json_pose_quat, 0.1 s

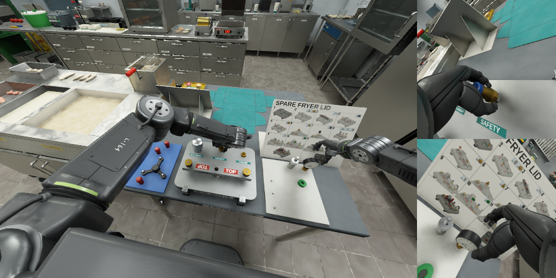R 553 -403 930, 0 0 -100, 100 1 0, 61, tips 12 3 104, 20 76 105, 5 76 105, -8 33 56, -18 33 50. L 562 23 876, 1 -1 -100, -74 -68 0, 31, tips 12 -17 104, 20 -61 105, 5 -61 106, -8 -34 55, -18 -33 50. Base. Camera 131 10 1438, 64 12 -76, 18 -98 0
{"right": {"position": [0.553, -0.403, 0.930], "rotation": [0.000, -0.704, -0.710, -0.002], "gripper": 0.061, "thumb": [0.012, 0.003, 0.104], "index": [0.020, 0.076, 0.105], "middle": [0.005, 0.076, 0.105], "ring": [-0.008, 0.033, 0.056], "little": [-0.018, 0.033, 0.050]}, "left": {"position": [0.562, 0.023, 0.876], "rotation": [0.001, 0.916, -0.401, 0.004], "gripper": 0.031, "thumb": [0.012, -0.017, 0.104], "index": [0.020, -0.061, 0.105], "middle": [0.005, -0.061, 0.106], "ring": [-0.008, -0.034, 0.055], "little": [-0.018, -0.033, 0.050]}, "base": [0.000, 0.000, 0.000]}

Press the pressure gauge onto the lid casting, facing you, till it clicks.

{"right": {"position": [0.553, -0.402, 0.931], "thumb": [0.012, 0.002, 0.104]}, "left": {"position": [0.562, 0.024, 0.877], "rotation": [-0.002, 0.919, -0.394, 0.002], "thumb": [0.012, -0.018, 0.104], "index": [0.021, -0.062, 0.105], "middle": [0.005, -0.062, 0.105], "ring": [-0.008, -0.034, 0.056]}}
